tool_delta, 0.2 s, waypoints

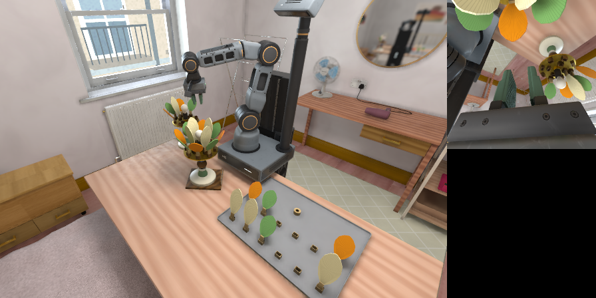R -130 377 1026, 8 98 21, -100 8 2, 22. Base. Camera 1573, -1 54 84, 100 1 0

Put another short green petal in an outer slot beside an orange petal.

R539463503495498494500 B500500500
